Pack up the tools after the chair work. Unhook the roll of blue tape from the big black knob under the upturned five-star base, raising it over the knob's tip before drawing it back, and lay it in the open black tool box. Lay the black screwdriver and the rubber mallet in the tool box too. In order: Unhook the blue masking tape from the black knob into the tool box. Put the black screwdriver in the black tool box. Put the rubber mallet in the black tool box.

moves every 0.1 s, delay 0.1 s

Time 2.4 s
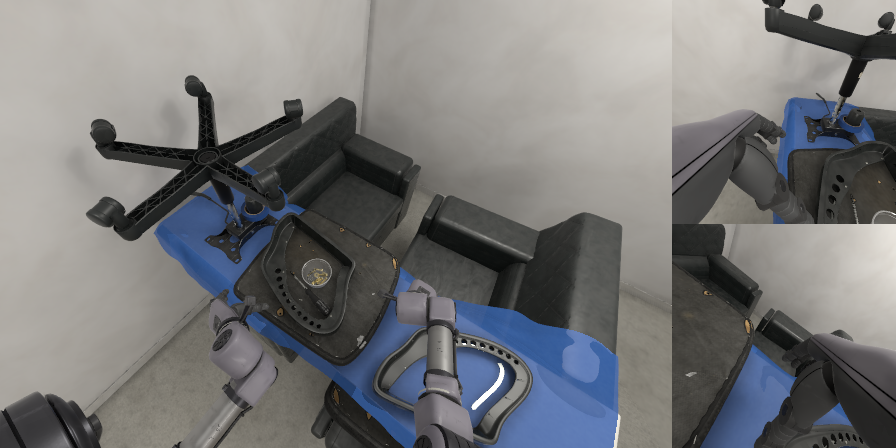C553 R559713334500600500560500580096t515488623i526605624m505606625r484606622l460602603e541626240 L442678321523578558596492473096t515512623i526395624m505394625r484394622l460398603e417649215 E537554

hold
E490501
E466504
E431509
E399513
E378516
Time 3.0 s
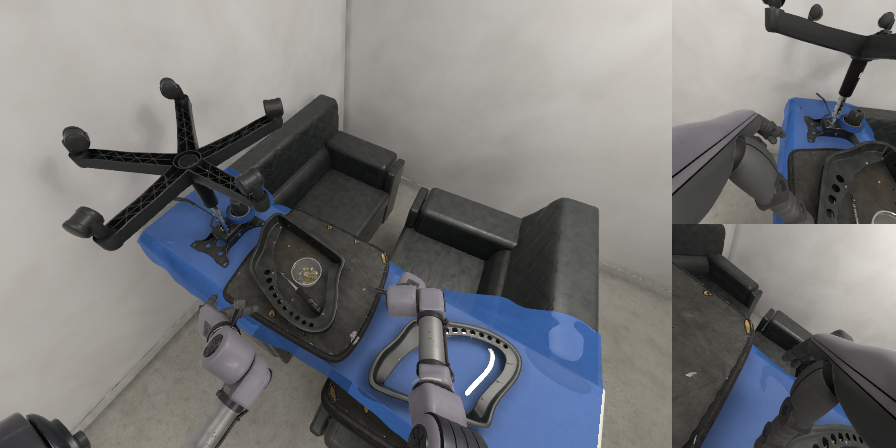C554 R548712340500600500551500586096t515488623i526605624m505606625r484606622l460602603e540626245 L432678314516578560598492483096t515512623i526395624m505394625r484394622l460398603e420649206 E531554

E372517
E384515
E415511
hold
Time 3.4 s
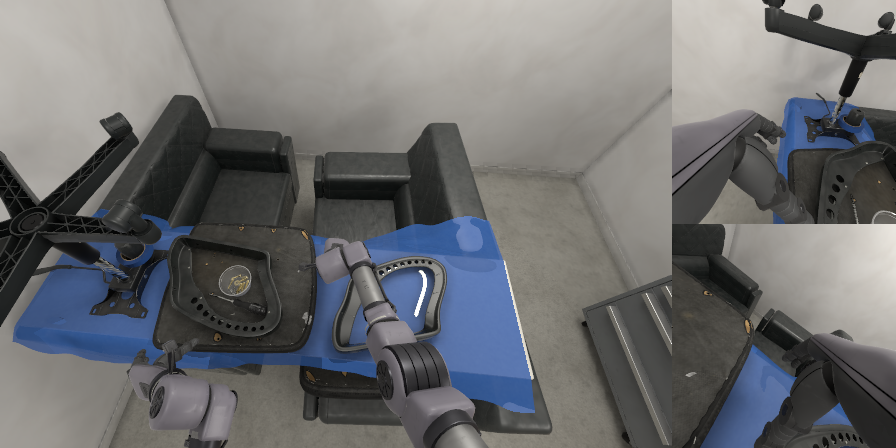C557 R492711350500600500504500600096t515488623i526605624m505606625r484606622l460602603e530625263 L402677272486578561594492532096t515512623i526395624m505394625r484394622l460398603e443648171 E502558

hold
hold
hold
hold
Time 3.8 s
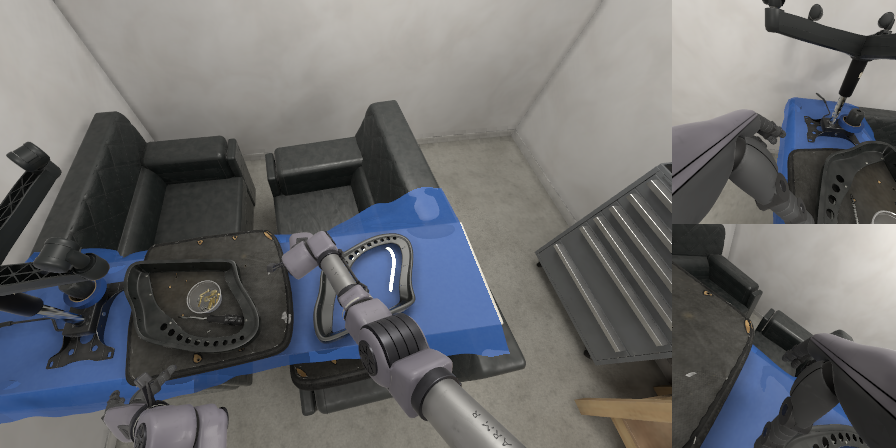C559 R472711347500600500487500599096t515488623i526605624m505606625r484606622l460602603e525625267 L398677255476578557588492548096t515512623i526395624m505394625r484394622l460398603e455647163 E492559

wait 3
R504501503501501500500
R511503507504503500500
R520505512507505501500
R529507515510507501500
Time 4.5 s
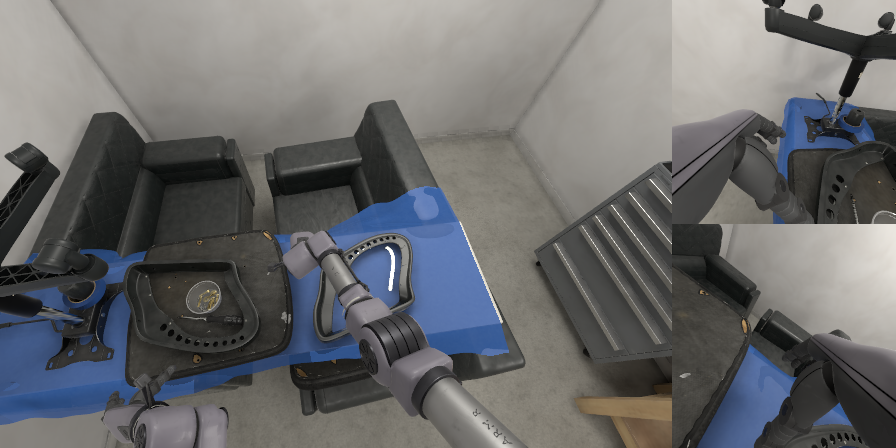C559 R474711349500600502489498599096t515488623i526605624m505606625r484606622l460602603e525625267 L397676255475578557587492548096t515512623i526395624m505394625r484394622l460398603e455647162 E492559

R537507519513508501500
R544506521516509502500
R550505521518508503500
R553502518520507504500
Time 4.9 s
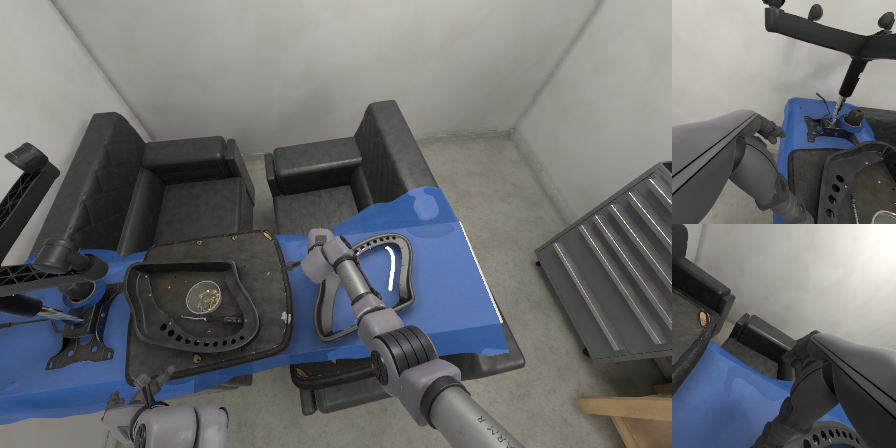C559 R488714357499598520500480598096t515488623i526605624m505606625r484606622l460602603e531633263 L397676255475578557587492548096t515512623i526395624m505394625r484394622l460398603e455647162 E492559

R555497515521505506500
R555492511521502507500
R554488506520499509500
R550485500519497510500
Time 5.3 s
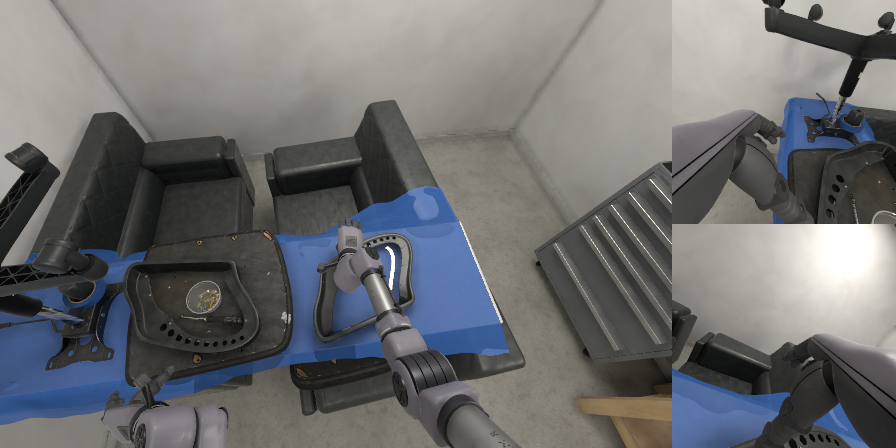C559 R510713364494588547509454588096t515488623i526605624m505606625r484606622l460602603e542642254 L397676255476578557587492548096t515512623i526395624m505394625r484394622l460398603e455647162 E492559

R547483494516494512500
R545480488513491512500e535516470
R546476484510489513500e539514469
R543474480506489513500e540510469
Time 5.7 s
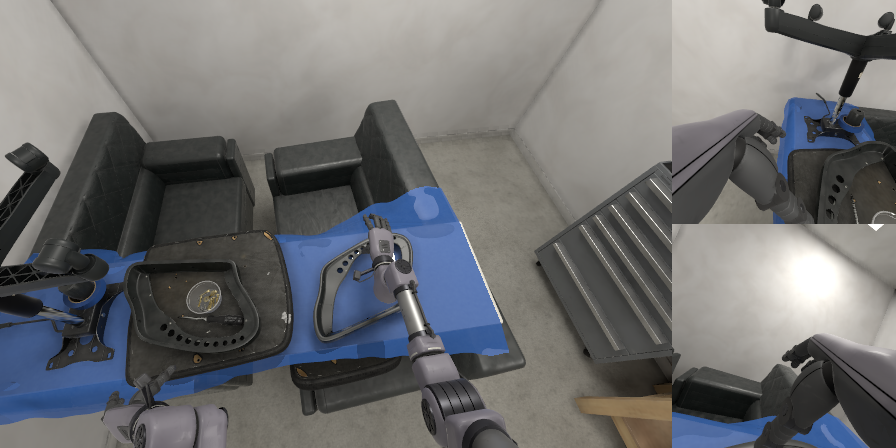C559 R530705363476573564511437576096t515488623i526605624m505606625r484606622l460602603e555650242 L397676255476578557588492548096t515512623i526395624m505394625r484394622l460398603e455647162 E492559

R542471477502488513500
R542467475499488513500
R540464473496488512500
R534461472494488512500
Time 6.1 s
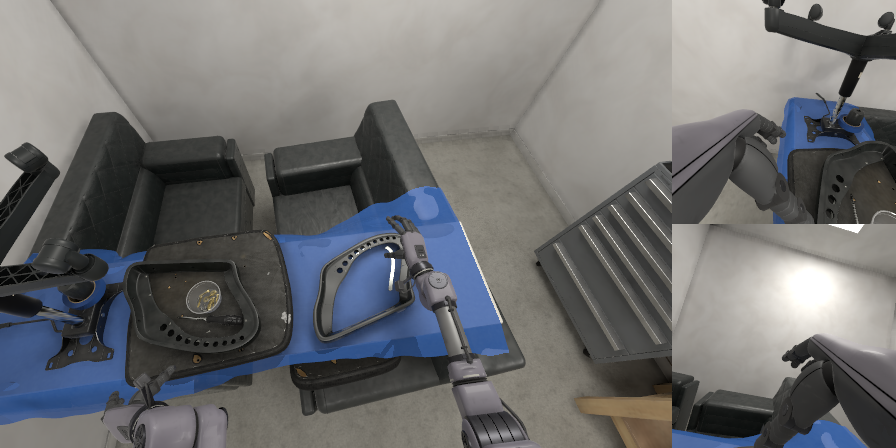C559 R546694354453564561510435576096t515488623i526605624m505606625r484606622l460602603e573653230 L397676255476578557588492548096t515512623i526395624m505394625r484394622l460398603e455647162 E492559

R527460471492489511500
R521460470489489510500
R514463470487490509500
R508466469486491508500
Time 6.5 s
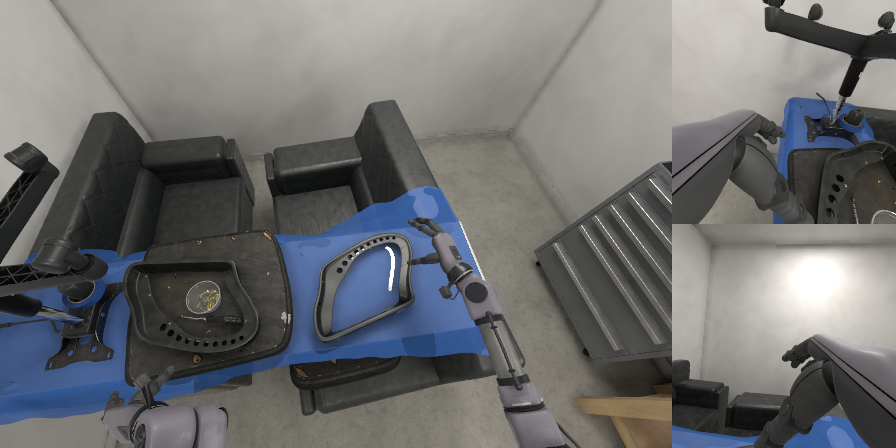C559 R557678341436562545506446584096t515488623i526605624m505606625r484606622l460602603e593649220 L397676255476578557588492548096t515512623i526395624m505394625r484394622l460398603e455647162 E492559

R502469469486491506500
R499473469486492504500
R497476471486494503500
R495480473486495503500
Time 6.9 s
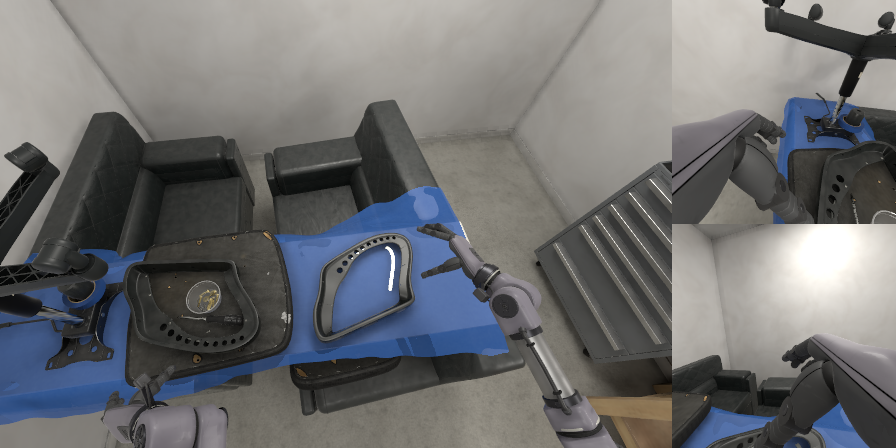C559 R559665327426563523498464593096t515488623i526605624m505606625r484606622l460602603e609641213 L398676255476578557588492548096t515512623i526395624m505394625r484394622l460398603e455647162 E492559

R494482475487496502500
R494485478488496501500
R494488481490497501500
R495491485492498501500
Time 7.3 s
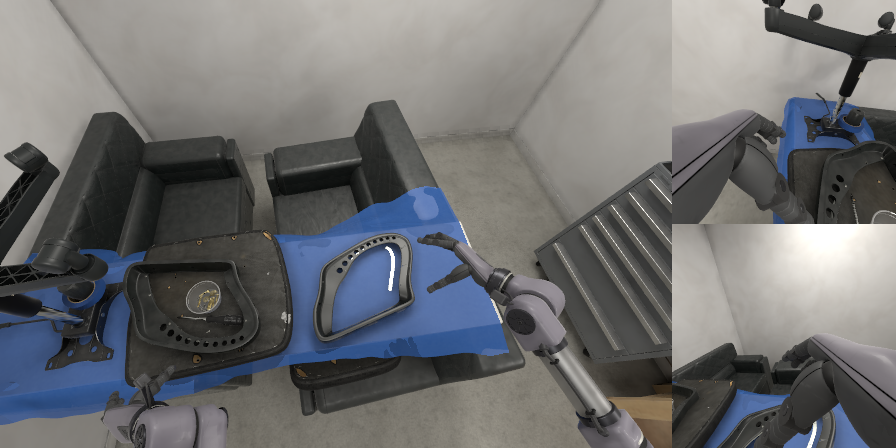C559 R557657316424564507493482598096t515488623i526605624m505606625r484606622l460602603e618633210 L398676255476578557587492548096t515512623i526395624m505394625r484394622l460398603e455647162 E492559

R497494488494499500500
R498496493
R499498497
hold
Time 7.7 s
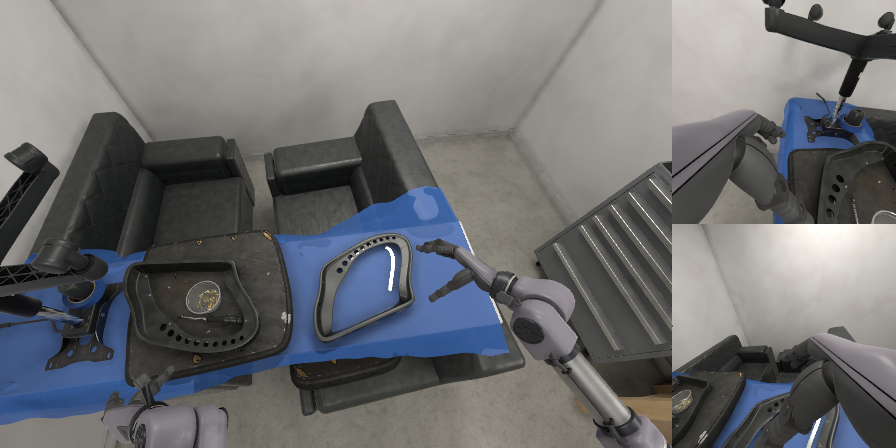C559 R555654311424565500492490599096t515488623i526605624m505606625r484606622l460602603e623629209 L398676255475578557587492548096t515512623i526395624m505394625r484394622l460398603e455647162 E492559

hold
R500500500499500500500
B501500502
B503500508
B507501516
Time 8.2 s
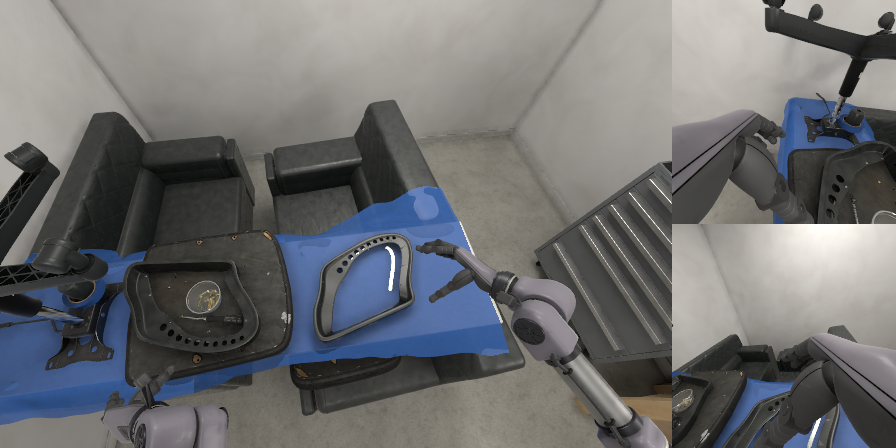C559 R555654311424564499492491599096t515488623i526605624m505606625r484606622l460602603e623629209 L398676255475578557587492548096t515512623i526395624m505394625r484394622l460398603e455647163 E492559

B511501525
B515501533
B518501541
B521502548
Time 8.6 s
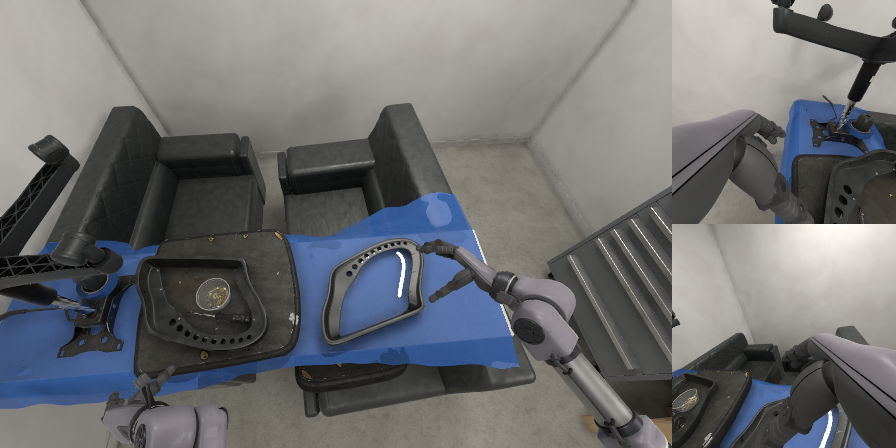C559 R555654311424564499492491599096t515488623i526605624m505606625r484606622l460602603e622629212 L397676255475578557587492548096t515512623i526395624m505394625r484394622l460398603e455647163 E492559

B524503555
B526504561
B529504567
B531504572
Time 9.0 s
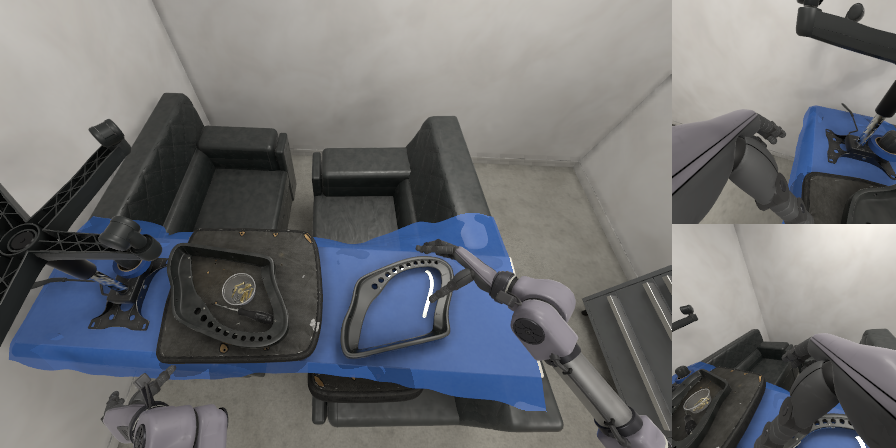C559 R555654311424565499492491599096t515488623i526605624m505606625r484606622l460602603e623629209 L398676255476578557588492548096t515512623i526395624m505394625r484394622l460398603e455647162 E492559

B533504576
B535505581
B537505585
B537505585
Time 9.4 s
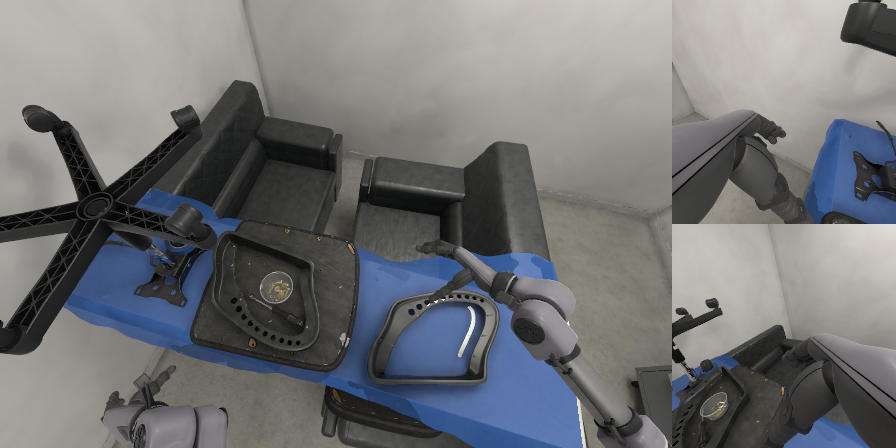C559 R555654311424564499492491599096t515488623i526605624m505606625r484606622l460602603e623629209 L398676255476578557588492548096t515512623i526395624m505394625r484394622l460398603e455647162 E492559

B538505588
B537505587
B537506587
B537506587
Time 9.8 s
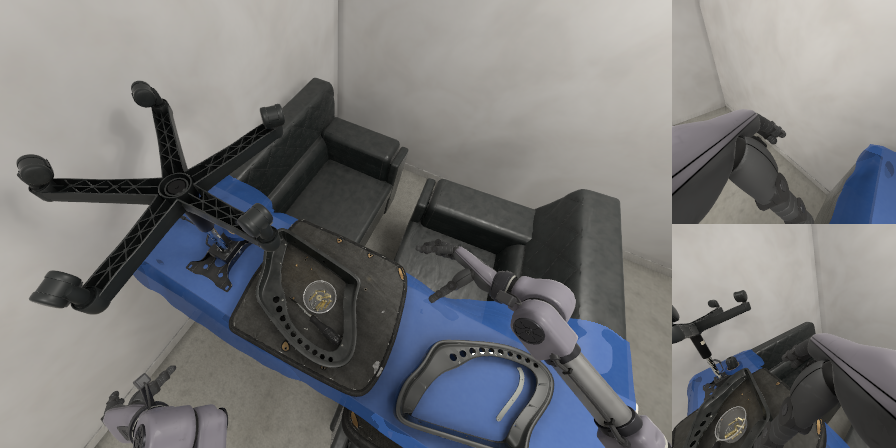C559 R555654311424564499492491599096t515488623i526605624m505606625r484606622l460602603e623629209 L398676255476578558588492548096t515512623i526395624m505394625r484394622l460398603e455647162 E492559

B537505585
B536505582
B534504579
B531504574
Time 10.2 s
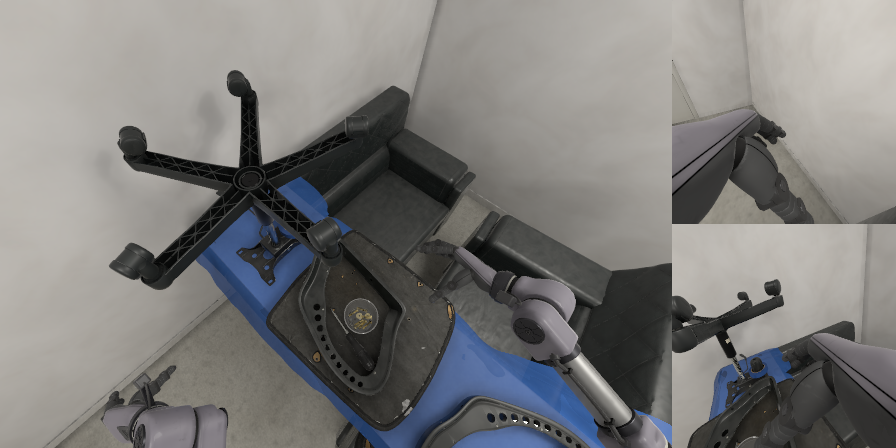C559 R555654311424565499492491599096t515488623i526605624m505606625r484606622l460602603e623629209 L398676255476578557588492548096t515512623i526395624m505394625r484394622l460398603e455647162 E492559

B530504571
B528504564
B525503558
B522502550
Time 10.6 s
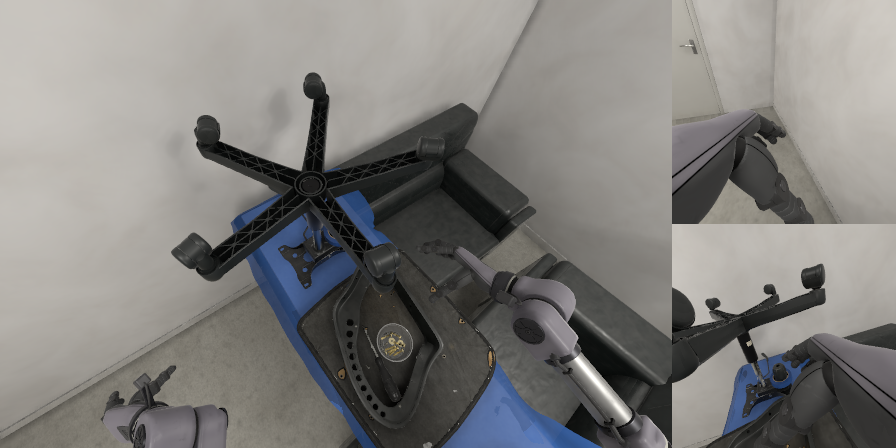C559 R555654311424565499492491599096t515488623i526605624m505606625r484606622l460602603e622629213 L398676255476578557588492548096t515512623i526395624m505394625r484394622l460398603e455647163 E492559

B519502544
B516501537
B512501529
B509501520
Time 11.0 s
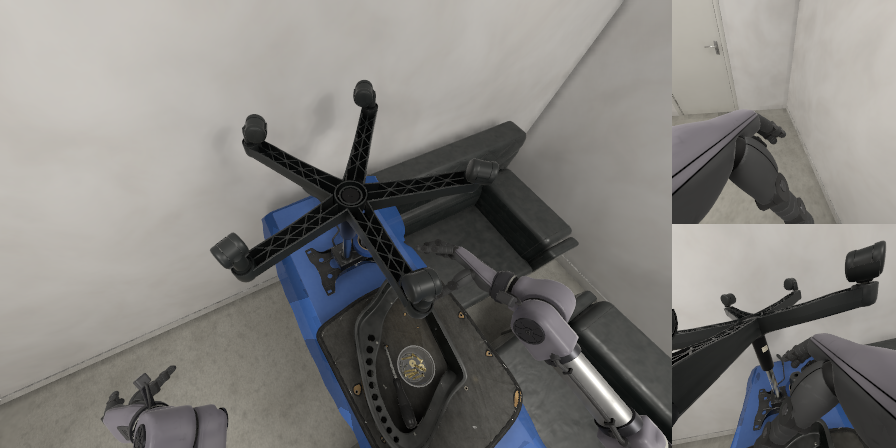C559 R555654311424564499492491599096t515488623i526605624m505606625r484606622l460602603e623629209 L397676255476578558588492548096t515512623i526395624m505394625r484394622l460398603e455647162 E492559

B505501511
hold
hold
hold
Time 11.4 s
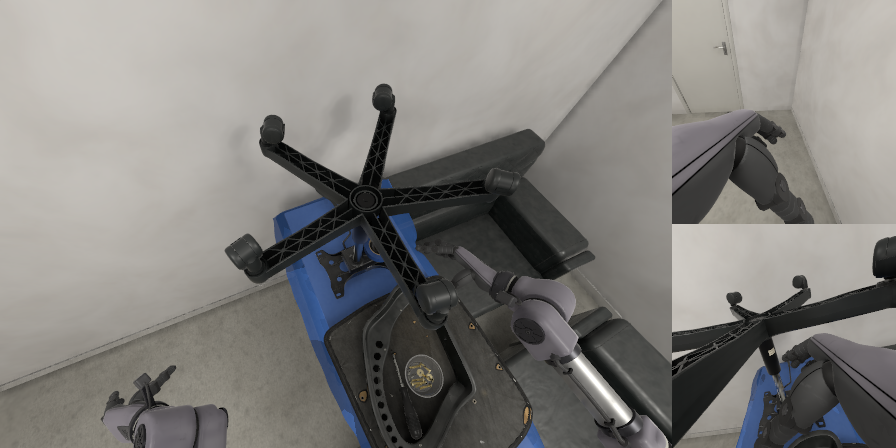C559 R555654311424564499492491599096t515488623i526605624m505606625r484606622l460602603e623629209 L397676255475578557587492548096t515512623i526395624m505394625r484394622l460398603e455647162 E492559

hold
hold
hold
R500503500 L500503500
R500509500e500509500 L500509500e500509500
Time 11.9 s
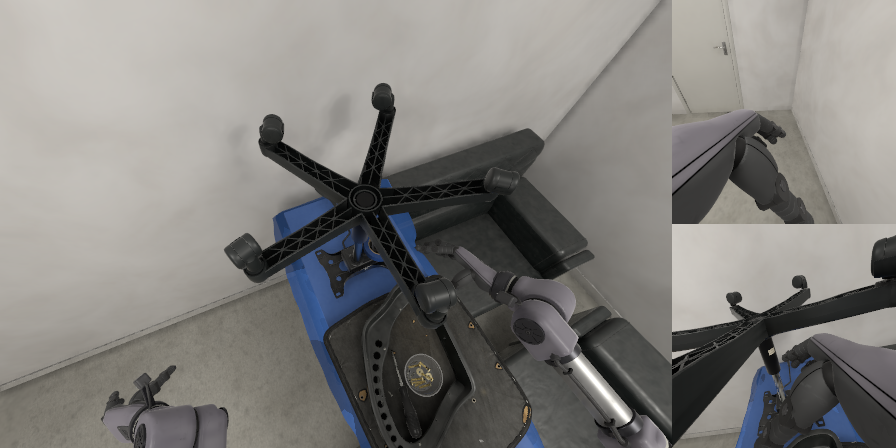C559 R555654311424564499492491599096t515488623i526605624m505606625r484606622l460602603e623629209 L397676255475578557587492548096t515512623i526395624m505394625r484394622l460398603e455647162 E492559

R500516500e501517500 L500516500e500518500
R500522500e500523500 L500522500e500523500
R500527500e496526499 L500527500e500522499
R500526500e497525499 L500526500e500521499
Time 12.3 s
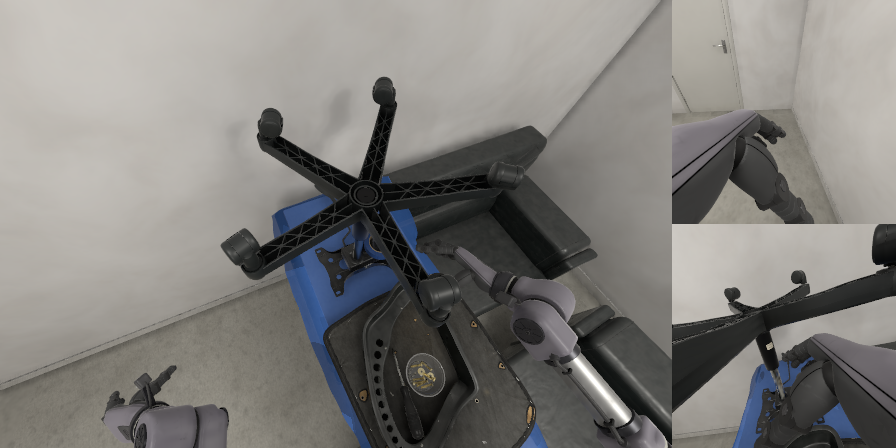C559 R555655311424565500492491599096t515488623i526605624m505606625r484606622l460602603e622629209 L398677255475578557587492548096t515512623i526395624m505394625r484394622l460398603e455647162 E492559

R500523500e499522500 L500523499e500521500
R500519500e501520500 L500520500e500521500
R500521500e500521500 L500522500e500521500
R500522500e500522500 L500522500e500522500
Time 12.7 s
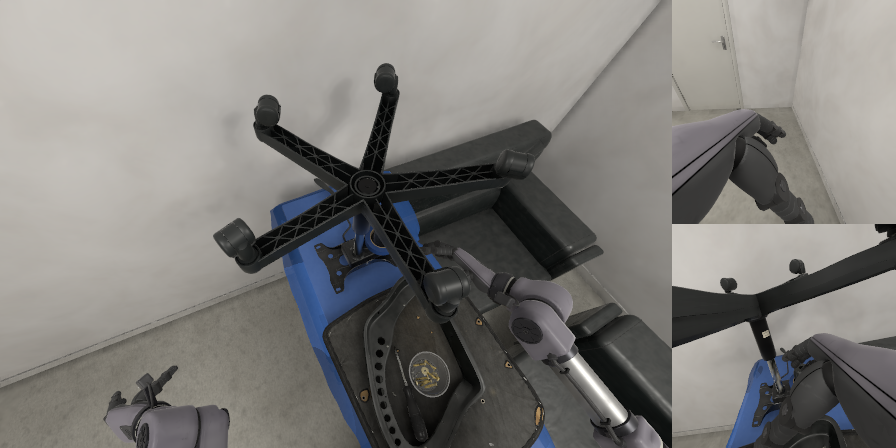C559 R555656311424564499492491599096t515488623i526605624m505606625r484606622l460602603e622630209 L398678255475578557587492548096t515512623i526395624m505394625r484394622l460398603e455647162 E492559

R500522500e500522500 L500521500e500522500
R500520500e501521500 L500520500e500522500
R500522500e500522500 L500522500e500523500
R500520500e501520501 L500520500e500522500
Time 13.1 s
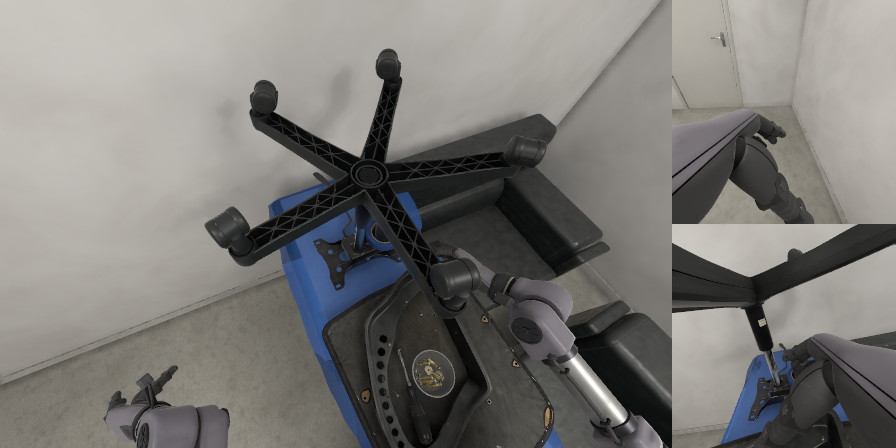C559 R555656311424564499492491599096t515488623i526605624m505606625r484606622l460602603e622630209 L398678255475578557587492548096t515512623i526395624m505394625r484394622l460398603e455647162 E492559

R500515500e504517502 L500515500e500522501
R500507500e504509502 L500508500e500514501
hold
hold
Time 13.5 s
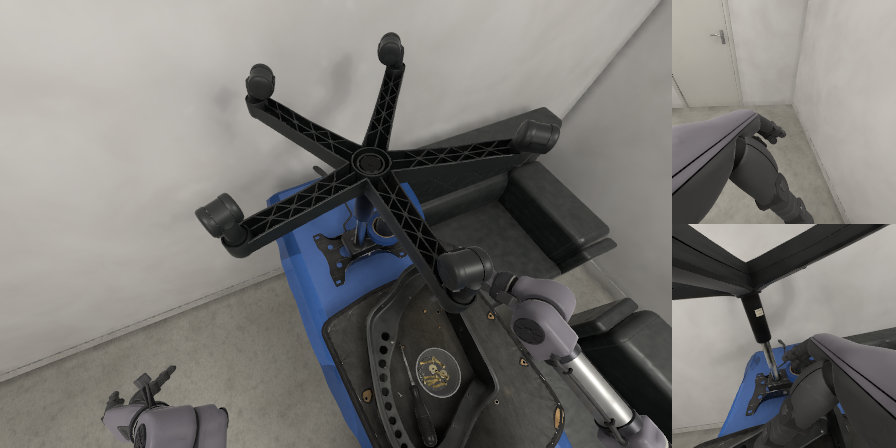C559 R555654311424564499492491599096t515488623i526605624m505606625r484606622l460602603e623629210 L397676255475578557587492548096t515512623i526395624m505394625r484394622l460398603e455647162 E492559

hold
L500500500
hold
Rt500498499i500503498m500501499
Rt500490496i501512494m500508496r500504498l500501499
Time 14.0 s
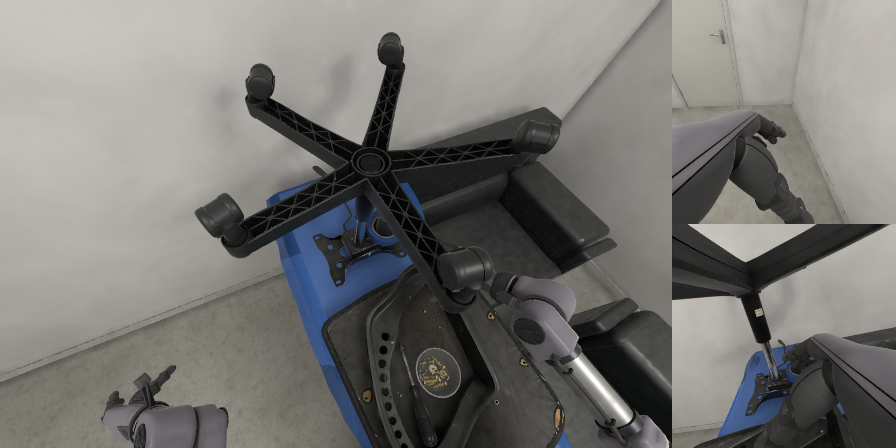C559 R555654311424564499492491599096t515488623i526605624m505606625r484606622l460602603e623629209 L398676255475578557587492548096t515512623i526395624m505394625r484394622l460398603e455647163 E492559

Rt500482491i502521487m500517490r499511494l498507496
Rt500478486i503526481m500523484r498519487l497513490
Rt500483487i502515486m500516486r498520485l495521482
Ri501508492r499513489
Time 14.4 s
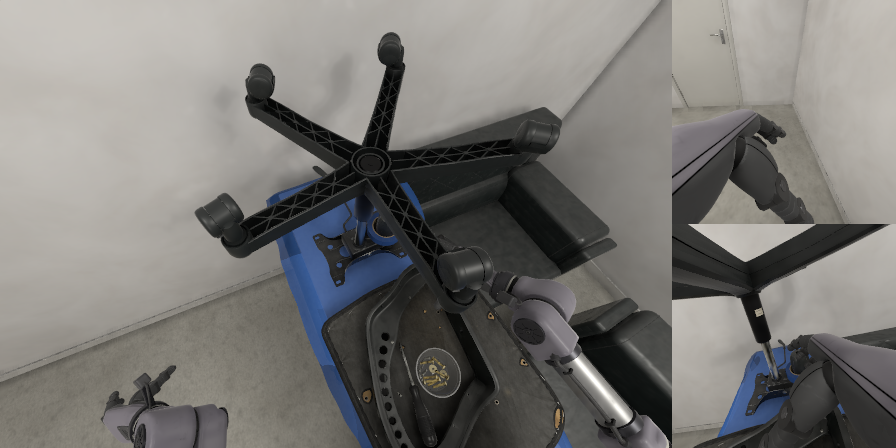C559 R555654311424564499492491599096t515468613i529628610m505625613r482620613l459609599e623629209 L398676255475578557587492548096t515512623i526395624m505394625r484394622l460398603e455647163 E492559

Ri500502497m500506494r499507493
Rm500504497r499505495
R500501501i500498502m500500501r500499501l500498502
R502503507500501500500t500503502i499494505m500496504r500496504l501496504
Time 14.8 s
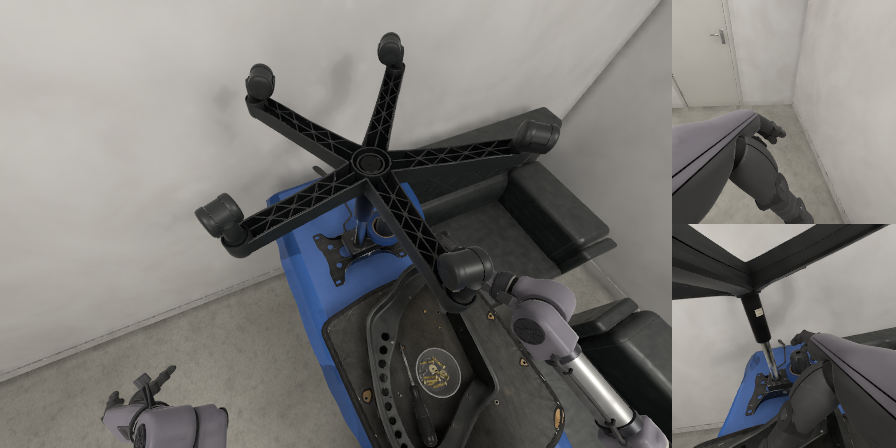C559 R555654311424564499492491599096t515463607i529632605m505633606r481631603l456622586e623629209 L398676255475578557587492548096t515512623i526395624m505394625r484394622l460398603e455647162 E492559

R504507517501502500500
R507513532502504500500t500504503i499494505m500495505r501495504
R509518544502505499500t500505503i499495504m500495504r500496503
R509521553501505499500t500501501i501500500m500499500
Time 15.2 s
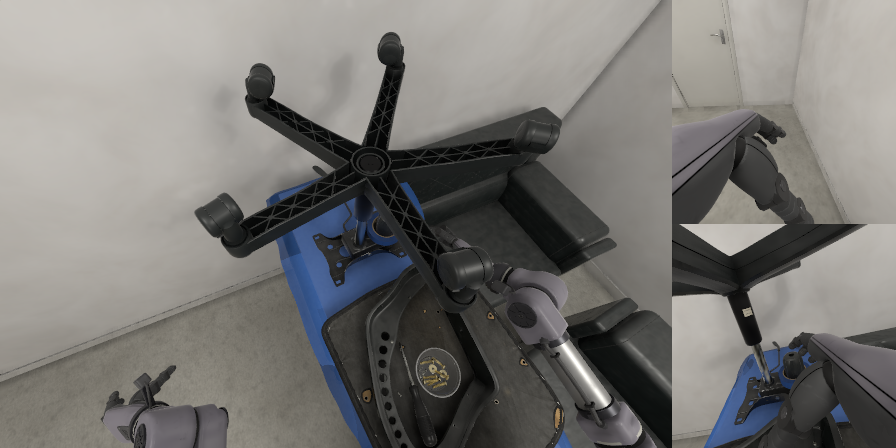C559 R557658320424564503496490599096t515466609i528626610m505627611r482626608l457615593e617634213 L398676255475578557587492548096t515512623i526395624m505394625r484394622l460398603e455647163 E492559

R507522558500504498500t500508505i500496502m500498500
R503523559498503497500t500502501i500499501m500498502
R499523560496501497500t500504502m500499501
R495524556495500497500t500499500i500502499m500501500
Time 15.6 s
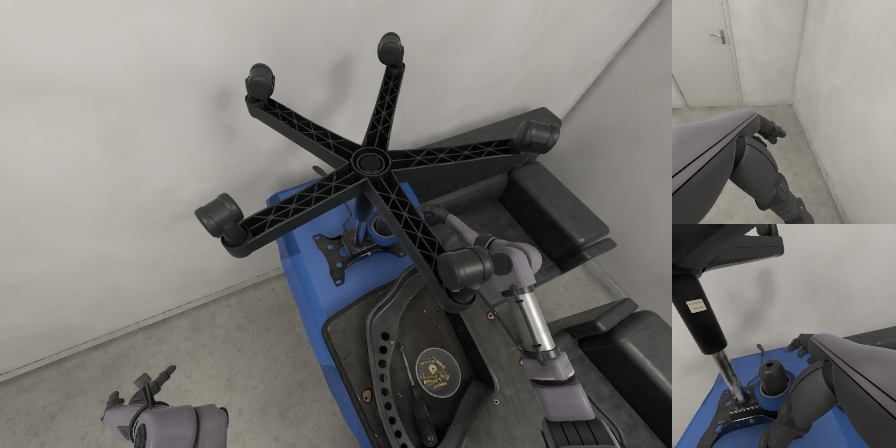C559 R560667343425566506500491600096t515471612i528623613m505625613r482623610l457615593e600643232 L398676255475578557587492548096t515512623i526395624m505394625r484394622l460398603e455647163 E492559

R492525551494499496500t500499500i500500501m500500501
R491522538495500496500m500499501
R493516525497500497500t500499500i500499501
R497510513
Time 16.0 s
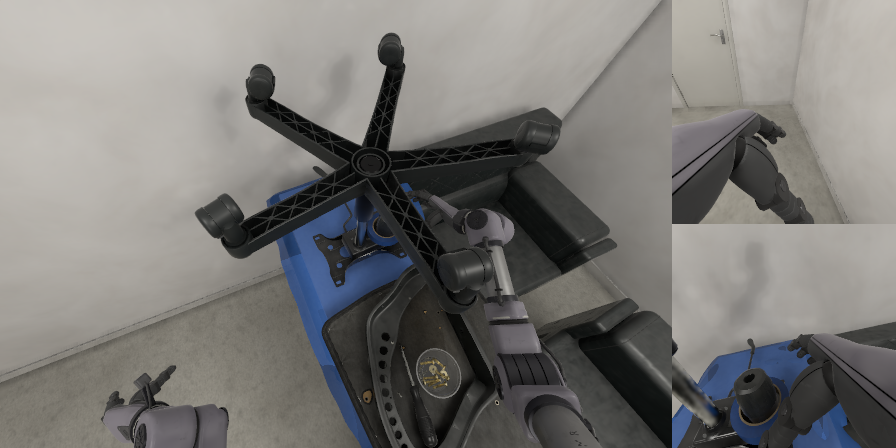C559 R557676361427568500498498600096t515470612i528624613m505625613r482623610l457615593e585640255 L397676255475578557587492548096t515512623i526395624m505394625r484394622l460398603e455647162 E492559

R500504505
R501501501500501499500
hold
hold
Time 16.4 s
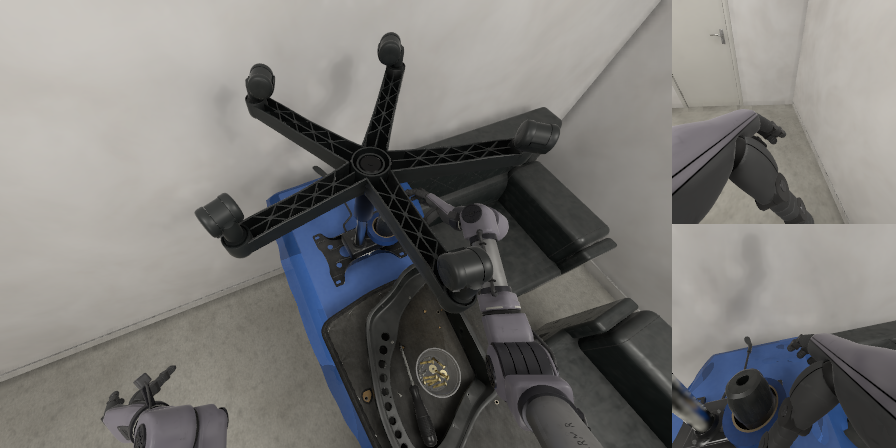C559 R556678364428570499498500600096t515470613i528623613m505624614r482623610l457615593e582638260 L398676255475578557587492548096t515512623i526395624m505394625r484394622l460398603e455647163 E492559

R497504499t500500501i500498501m500499501l500499501
R493509499t500505504i499495504m500496504r500497503l501495504
R487515498i499495504m500495504r500496503
R484518498t500505503i499495504m500495504r500496504
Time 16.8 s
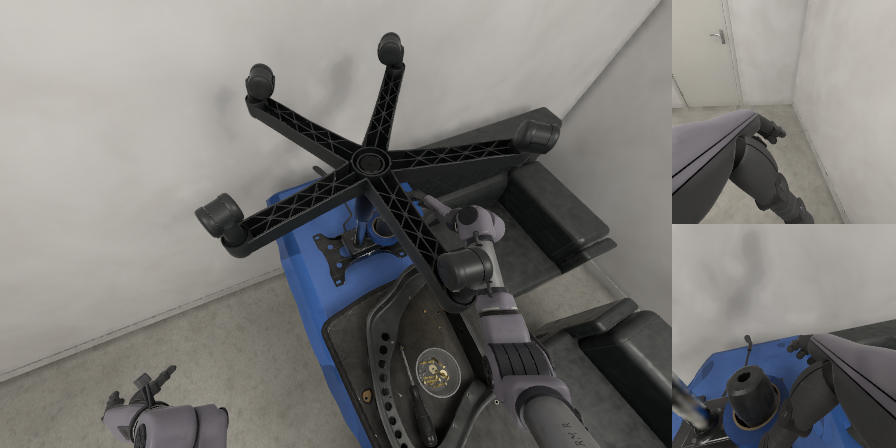C559 R554681364428570499498500600096t515472615i528620615m505622616r482622611l458611597e581639259 L398676255475578557587492548096t515512623i526395624m505394625r484394622l460398603e455647163 E492559

R482520498i499496503m500495503r501495504
R482520498r500495503
R483517499t500501500i500498501
R485515499t500502500
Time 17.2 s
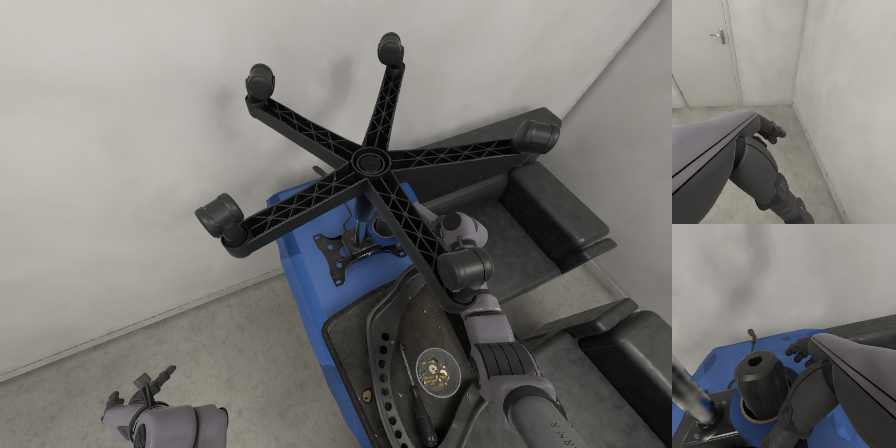C559 R547689363428570499498500600096t515476618i527615619m505616619r483616616l459607600e575640259 L397676255475578557587492548096t515512623i526395624m505394625r484394622l460398603e455647163 E492559

R488512500t500502501i500497501m500498501
R490510500t500501500i500500499m500500501
R493507500t500501500i500501500
R495504500m500501500
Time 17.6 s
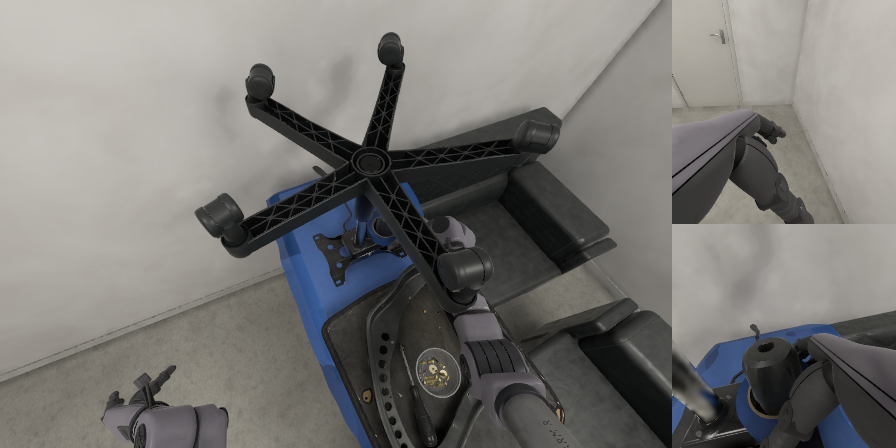C559 R542693363428570499498500600096t515478618i527613619m505615620r483615616l459607600e571640260 L398676255475578557587492548096t515512623i526395624m505394625r484394622l460398603e455647163 E492559

R498502500
Ri500499500
hold
Rl500502499
Rt500500501i500497502m500497503l499503498
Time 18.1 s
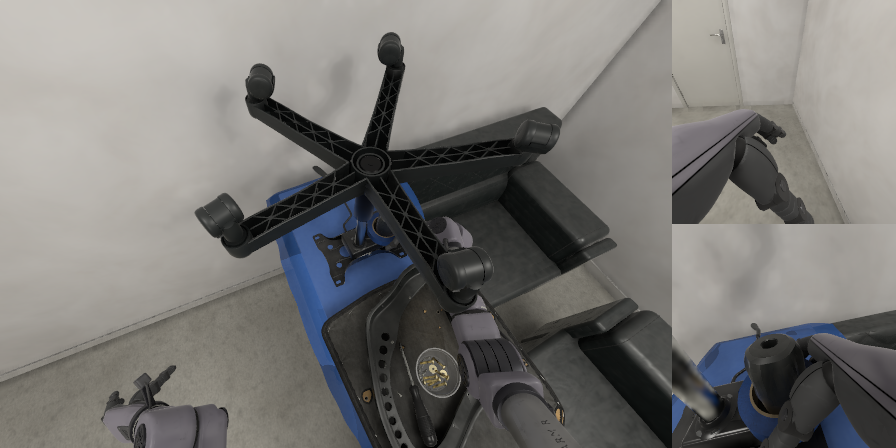C559 R541694363428570499498499600096t515479618i527614619m505616620r483615616l459607600e570640261 L398676255475578557587492548096t515512623i526395624m505394625r484394622l460398603e455647162 E492559

Rt501506503i499493503m500492502
Rt501512505i499493503
Rt500505503i499493503m500492502
Rt501510504i500497502m500492501
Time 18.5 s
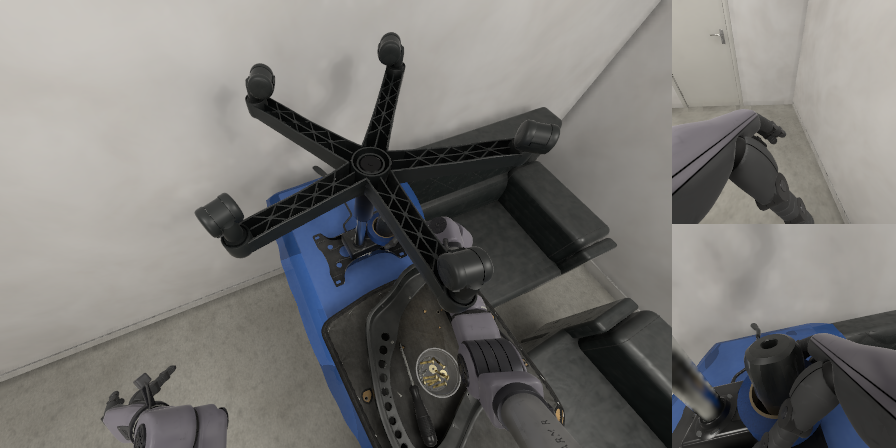C559 R541694363428570499498499600096t516485621i526609622m505609622r483615616l458610598e570640261 L398676255475578557587492548096t515512623i526395624m505394625r484394622l460398603e455647162 E492559

Rt501514504i499492502
Rt502517505
Rt501515504
Rt500513504m500492501
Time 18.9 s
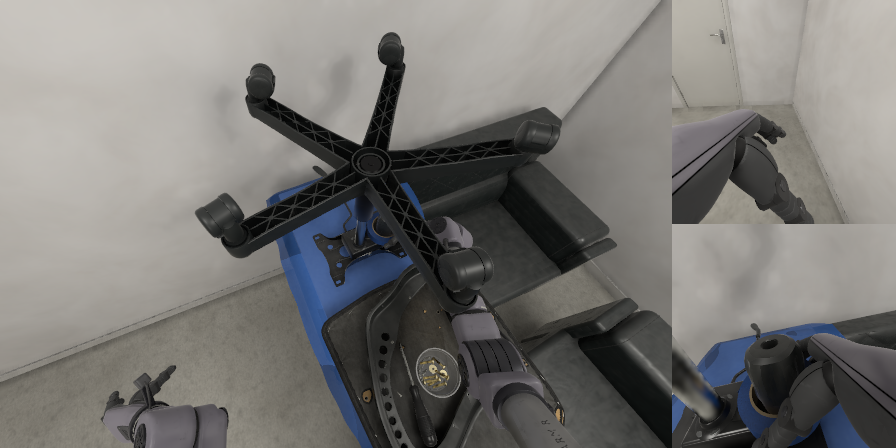C559 R541694363428570499498499600096t517486622i526608622m505609623r483615616l458610598e570640261 L397676255475578557587492548096t515512623i526395624m505394625r484394622l460398603e455647162 E492559

hold
hold
R499497500
R499493500
R500487500
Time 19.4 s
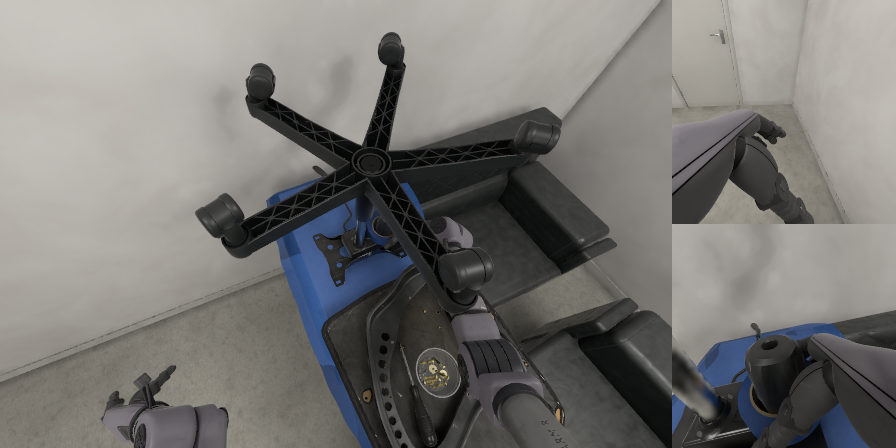C559 R541693363428570499498500600096t516485622i526609621m505609622r483615616l458610598e570640261 L398676255475578557587492548096t515512623i526395624m505394625r484394622l460398603e455647162 E492559

R501481500
R501475500
R500471500
R499468501
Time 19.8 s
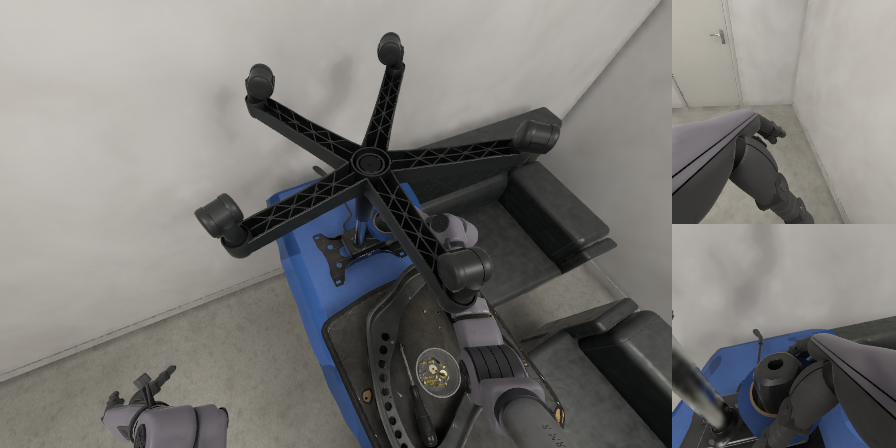C559 R541685363428570499499499600096t516485622i526609621m505609622r483615616l458610598e571641258 L398676255475578557587492548096t515512623i526395624m505394625r484394622l460398603e455647163 E492559

R500467500
R501467500
R503470499
R510473496
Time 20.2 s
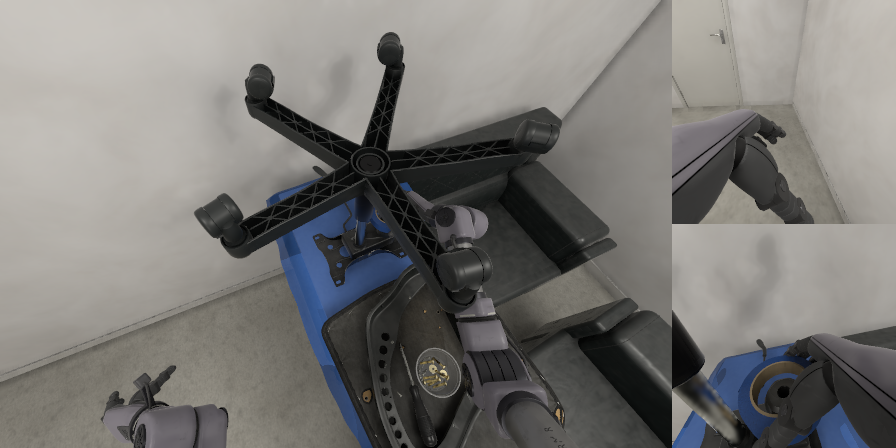C559 R541672363428570499499500600096t516485622i526609621m505609622r483615616l458610598e572642257 L397676255475578557587492548096t515512623i526395624m505394625r484394622l460398603e455647163 E492559

R518480492
R528486487
R535491484
R541492482
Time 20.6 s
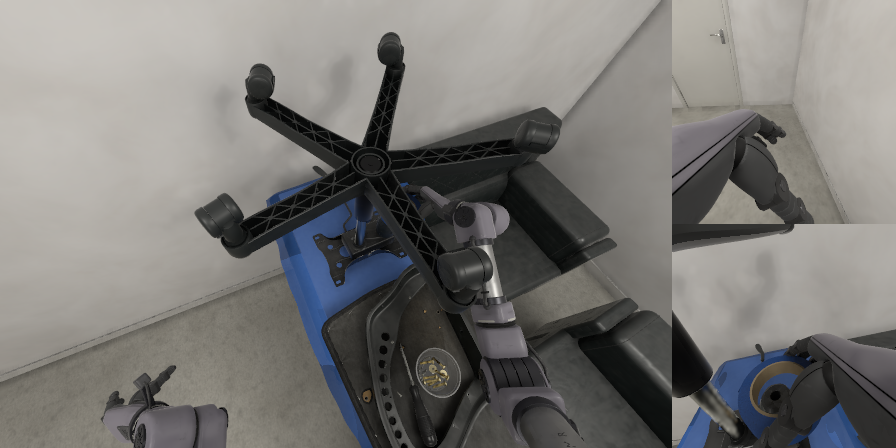C559 R550664359428570499499499600096t516485622i526609621m505609622r483615616l458610598e579642254 L397676255476578557587492548096t515512623i526395624m505394625r484394622l460398603e455647162 E492559

R543493480
R541493475501499500500
R535492469502498500500
R517491460504497500500
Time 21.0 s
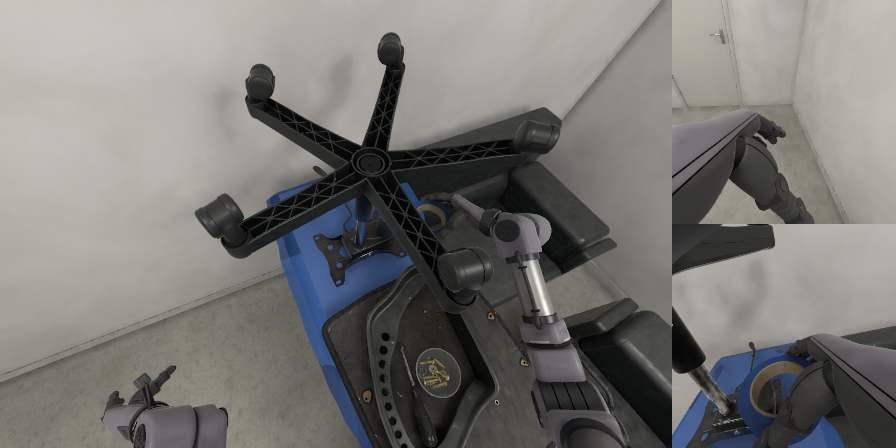C559 R565662351429570499498499600096t516485622i526609621m505609622r483615616l458610598e599639245 L397676255476578557588492548096t515512623i526395624m505394625r484394622l460398603e455647162 E492559

R499491450506495501500
R481490443506493502500
R472489444505492503500
R469487447503492505500
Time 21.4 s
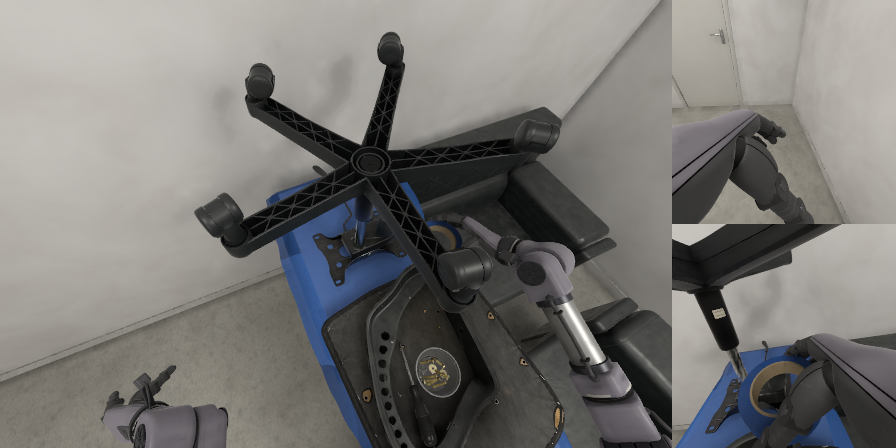C559 R565657329428569500490491599096t516485622i526609621m505609622r483615616l458610598e616634226 L398676255476578557588492548096t515512623i526395624m505394625r484394622l460398603e455647163 E492559

R470487450502492505500
R475489460501493505500
R482492472500495504500
R491495487
